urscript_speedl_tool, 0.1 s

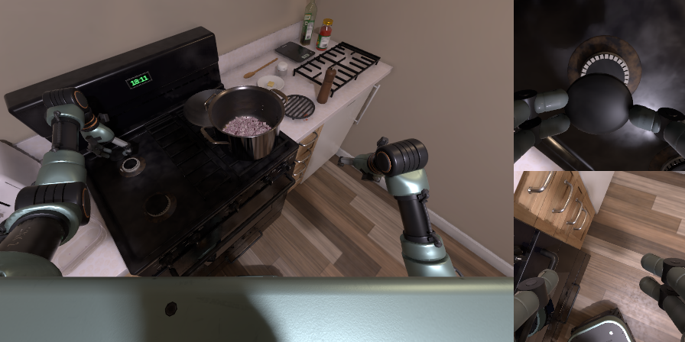R 324 545 355, 8 89 45, 91 12 -40, 73, tips 0 -46 145, 12 45 147, -12 45 147. L -522 586 449, 0 100 0, 100 0 0, 48, tips 0 33 132, 12 -33 134, -12 -32 134. Base. Head 0 57. Camera 1582, 0 84 54, 100 0 0

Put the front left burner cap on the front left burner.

speedl(in_tool([0.000, 0.000, 0.000, 0.00, 0.00, 0.00]), a=5) # right
rq_move(106) # right
set_thumb([0.000, 0.000, 0.000]) # right
set_index([0.000, 0.000, 0.000]) # right
set_middle([0.000, 0.000, 0.000]) # right
speedl(in_tool([0.002, 0.007, 0.034, 0.00, 0.00, 0.00]), a=5) # left
rq_move(187) # left
set_thumb([0.000, 0.000, 0.000]) # left
set_index([0.000, 0.000, 0.000]) # left
set_middle([0.000, 0.000, 0.000]) # left
set_base([0.000, 0.000, 0.00])
set_head([0.00, 0.00])
